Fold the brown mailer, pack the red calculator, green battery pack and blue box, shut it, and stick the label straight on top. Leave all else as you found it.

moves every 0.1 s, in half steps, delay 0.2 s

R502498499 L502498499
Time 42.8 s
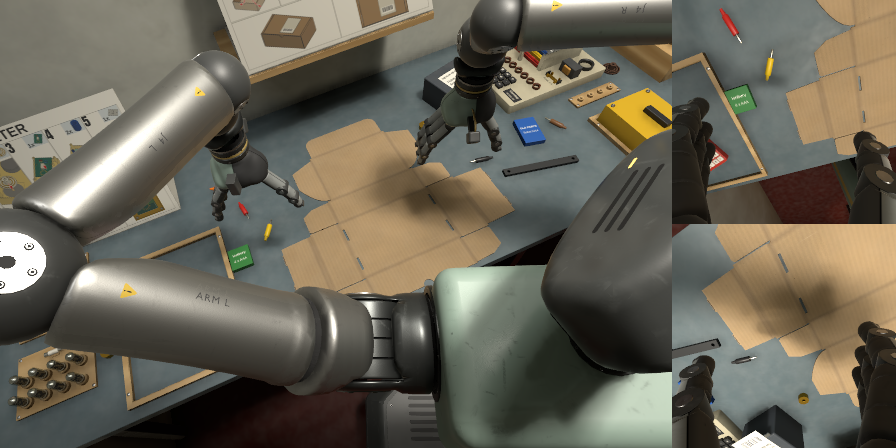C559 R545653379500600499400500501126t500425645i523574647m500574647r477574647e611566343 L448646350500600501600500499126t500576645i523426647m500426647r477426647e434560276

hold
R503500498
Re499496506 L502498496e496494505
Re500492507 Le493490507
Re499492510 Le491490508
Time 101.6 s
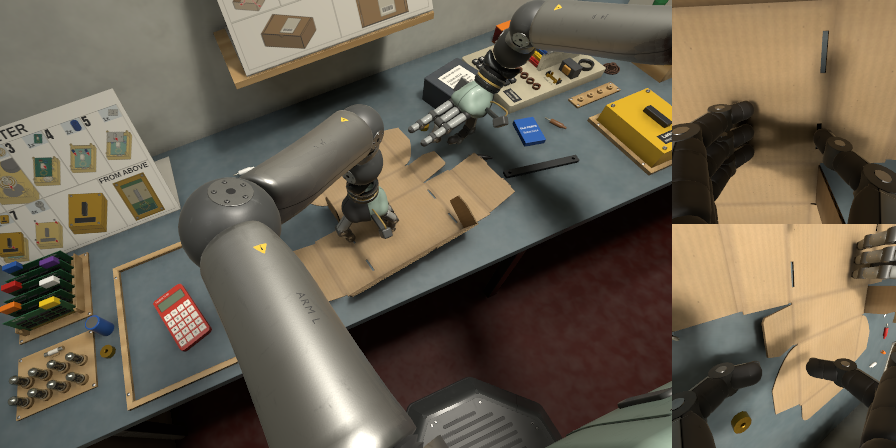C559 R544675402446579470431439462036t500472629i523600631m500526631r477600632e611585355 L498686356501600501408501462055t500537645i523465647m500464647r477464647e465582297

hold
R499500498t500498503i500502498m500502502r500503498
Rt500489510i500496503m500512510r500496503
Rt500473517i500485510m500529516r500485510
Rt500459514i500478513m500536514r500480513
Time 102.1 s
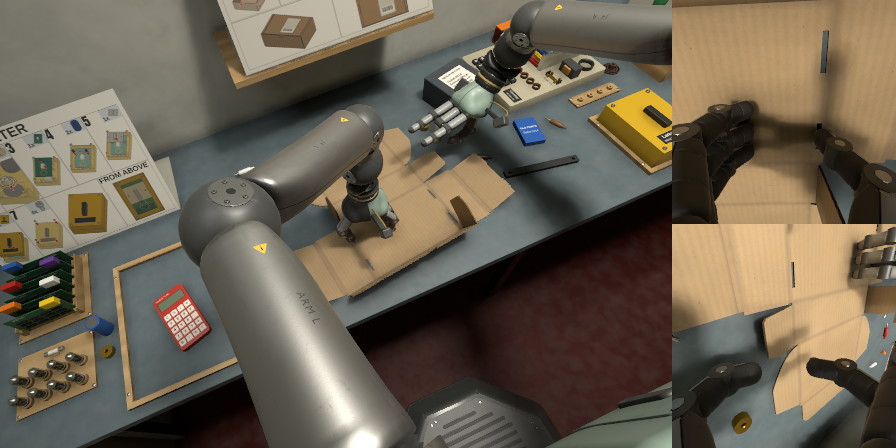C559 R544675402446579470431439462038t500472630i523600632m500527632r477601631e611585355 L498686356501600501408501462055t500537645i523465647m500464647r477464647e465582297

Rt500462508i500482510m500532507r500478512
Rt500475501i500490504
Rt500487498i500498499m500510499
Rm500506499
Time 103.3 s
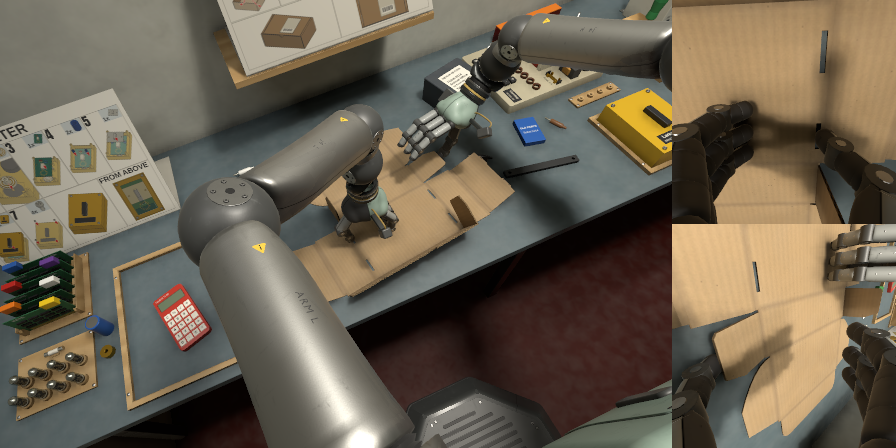C559 R533675397439571466438430465108t500435645i523562647m500561647r477562647e609589354 L497686356500600501408501462057t500538645i523464646m500464647r477464646e465582297

R483468487t500498500i500489500m500489500r500489500
R479468485t500493500i500489500m500489500r500489500 Li500499501m500501501
R472476482i500489500m500489500r500489500
R466484479i500489500m500489500r500489500 Lr500498501
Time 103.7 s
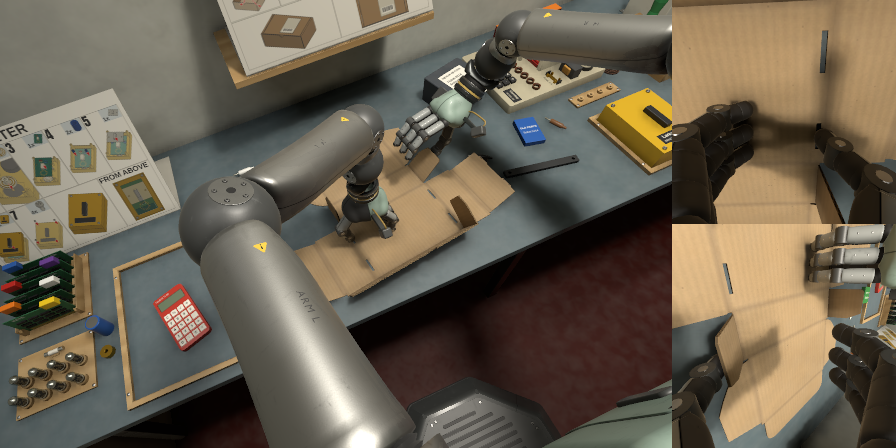C559 R528670394438570465439429466092t500438646i523550647m500548647r477549647e610588354 L497686356500600501408501462056t500538645i523464646m500464646r477464646e466582297

R465492477501500497500t500499500i500489500m500488500r500488500
R463500478i500489500m500495500r500489500
R463508478t500501500i500495500m500495500r500495500
R465518477i500495500m500496500r500496500
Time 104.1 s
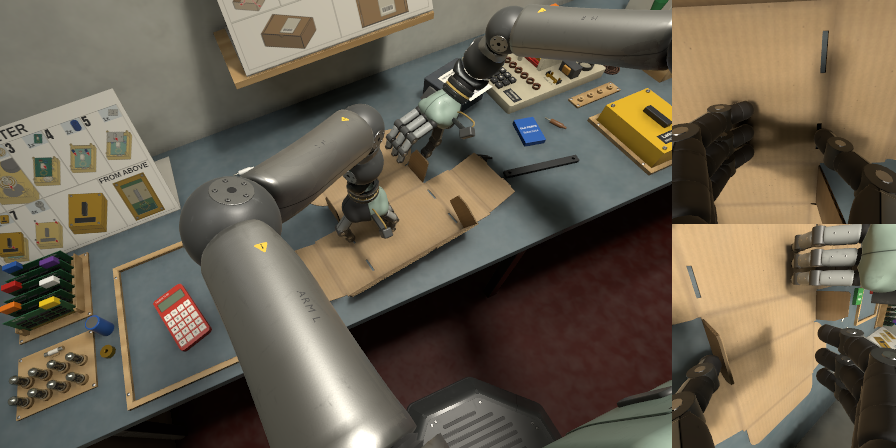C559 R521667390438571466438430465086t500431645i523537647m500535647r477537647e610586354 L498686356500600501408501462055t500538645i523464647m500464647r477464647e466582297

R466524479t500517501i500497499m500495499r500497499
R472530482t500518501i500497499m500495499
R476536484t500519500i500496499m500495499r500496499
R485532491t500514499i500495499r500495499
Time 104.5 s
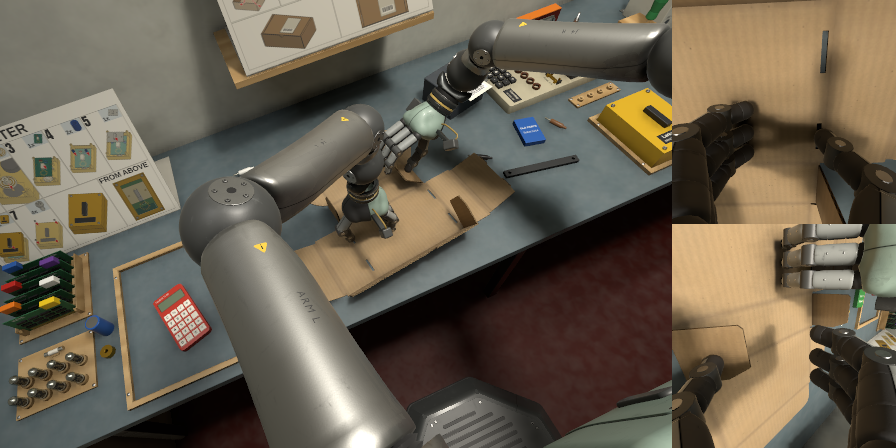C559 R513671386439571466438430466076t500437646i523531647m500531647r477531647e604589353 L498686356500600501408501462055t500538645i523464647m500464647r477464647e466582297

R494518494t500512499m500497499
R502506499t500510500i500496500m500498500r500496500
R506504501t500509500i500497500m500498500
R507504500t500509499m500498500r500498500
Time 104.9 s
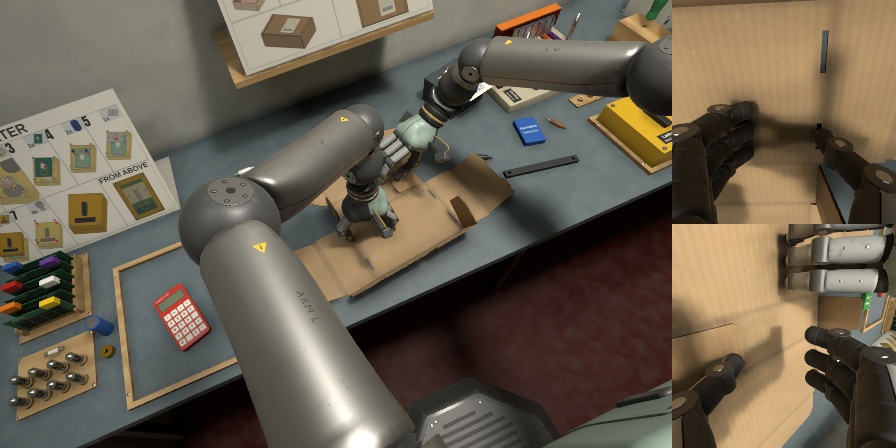C559 R510677384438571465438429466056t500453645i523527646m500527646r477527646e600593351 L498686356500600501408501462056t500538645i523464647m500464647r477464647e466582297

R506504501t500509499i500498500r500498500
R509496504t500506500i500508501m500508501r500508501
R520480509t500504500
R533472515t500501501i500509501m500509501r500509501
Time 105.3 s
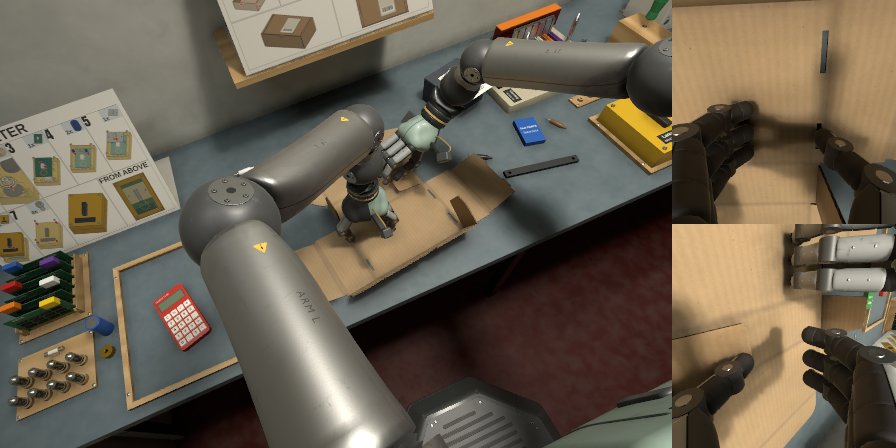C559 R512678385438571466438429466044t500463645i523525646m500525646r477525646e600593351 L498686356500600501408501462056t500538645i523464647m500464647r477464647e466582297

R539474518t500498500i500506500m500506500r500506500
R540480519i500503500m500503500r500503500
R540482519t500494500i500505500m500505500r500505500
R540490519
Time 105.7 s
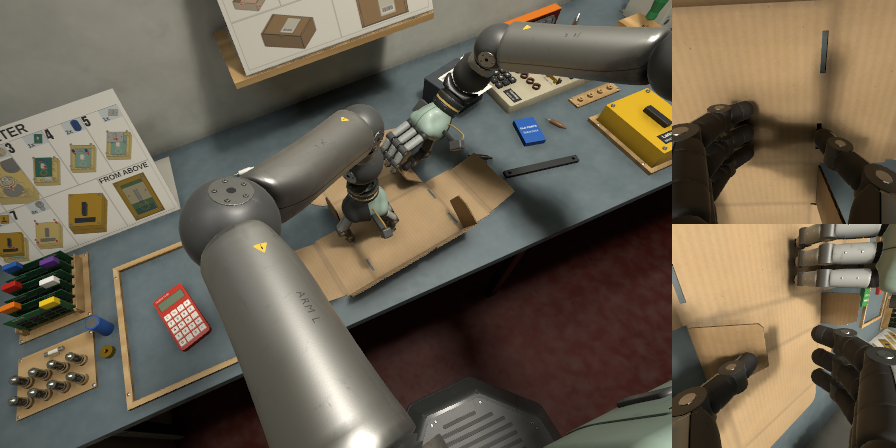C559 R519672389438571466438429466051t500466645i523534647m500534647r477534647e605590353 L498686356500600501408501462055t500538645i523464647m500464647r477464647e466582297

R542500521t500496500m500503500
R533504515
hold
R503500498
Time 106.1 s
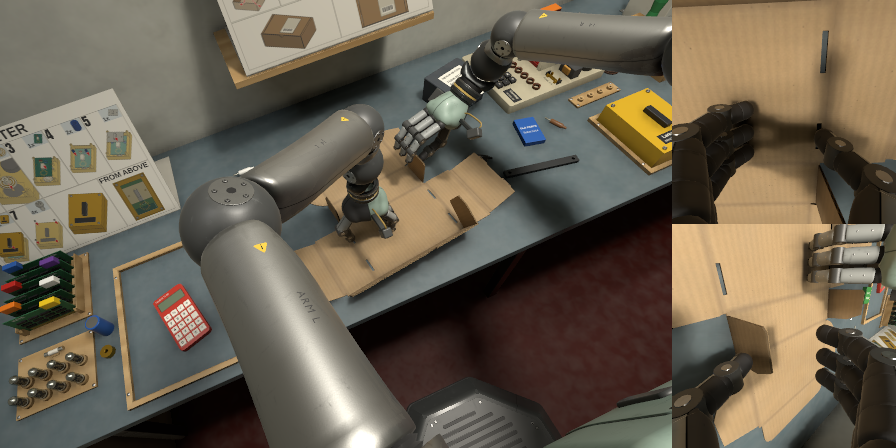C559 R528671394438571466438429466059t500461645i523538647m500538647r477537647e609588354 L498686356500600501408501462055t500538645i523464647m500464647r477464647e466582297

hold
hold
hold
R541488505505500490500 L496518490
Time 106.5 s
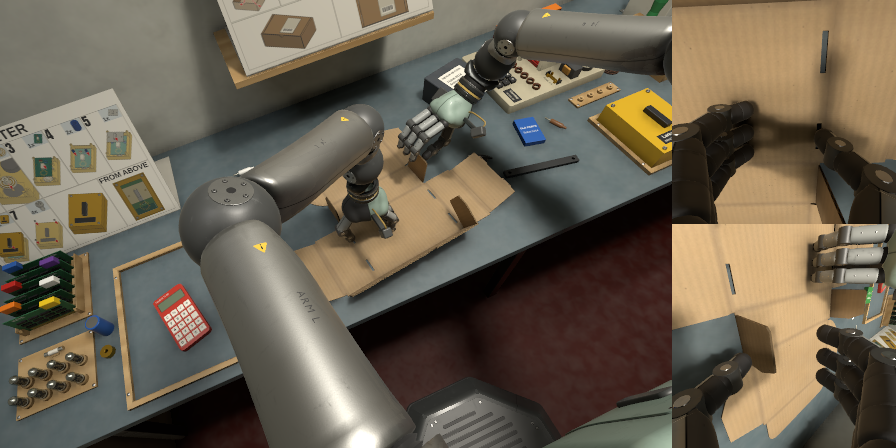C559 R529671394438571466438429466060t500460645i523538647m500538647r477538647e610588354 L498686356500600501408501462055t500538645i523464647m500464647r477464647e466582297

R581480508511500479500 L496520490
R598486498512500478500e581450508 Lr500498501
R598504479511500479500e586464503
R594514469511500479500 Li500499501
